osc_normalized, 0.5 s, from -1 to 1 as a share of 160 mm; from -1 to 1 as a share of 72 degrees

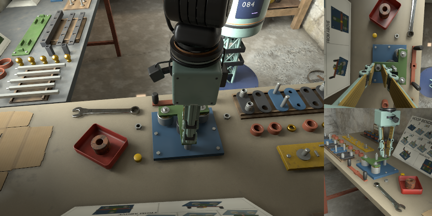R 861 -403 97, 0 0 -100, -99 11 0, 28. Camera 1179 -469 562, -65 0 -76, 6 100 -5

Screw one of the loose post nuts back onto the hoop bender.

[0.000, 0.000, -0.002, 0.003, 0.002, 0.615, 0.68]
